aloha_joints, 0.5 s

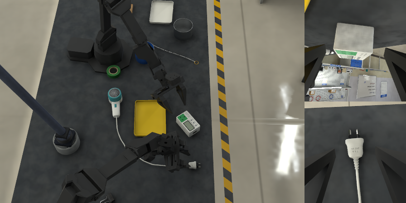R joints 55 43 63 -31 53 -120, 487 -15 58, 57 8 -82, 16 -99 1, 45. L joints 30 8 135 -39 -18 32, 416 215 53, 56 -56 -61, 68 73 -5, 66. Camera 516 -652 1454, -12 53 -84, 98 18 -3
[0.528, 0.137, 2.359, -0.684, -0.321, 0.561, 1.00, 0.951, 0.752, 1.093, -0.545, 0.921, -2.102, 0.68]

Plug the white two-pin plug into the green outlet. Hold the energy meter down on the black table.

[0.530, 0.166, 2.340, -0.685, -0.325, 0.558, 1.00, 0.945, 0.786, 1.066, -0.549, 0.912, -2.116, 0.64]
